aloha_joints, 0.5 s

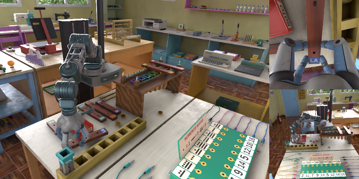R joints 45 5 57 64 0 59 8, 500 -504 55, 0 0 -100, 53 -85 0, 51, tips 0 -35 156, 36 0 156, 0 36 157, -36 0 156. Torso joints 568. Base. Camera 1100 -846 642, -56 71 -44, 77 63 5
[0.781, 0.093, 0.990, 1.125, 0.003, 1.025, 0.139, 0.32, 0.000, -0.035, 0.156, 0.036, 0.000, 0.156, 0.000, 0.036, 0.157, -0.036, 0.000, 0.156, 0.568, 0.000, 0.000, 0.000]

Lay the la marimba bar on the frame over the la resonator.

[0.669, 0.131, 0.528, 1.671, -0.001, 0.941, 0.463, 0.23, 0.000, -0.008, 0.144, -0.004, 0.000, 0.135, 0.000, -0.007, 0.133, 0.005, 0.000, 0.134, 0.569, 0.000, 0.000, 0.000]
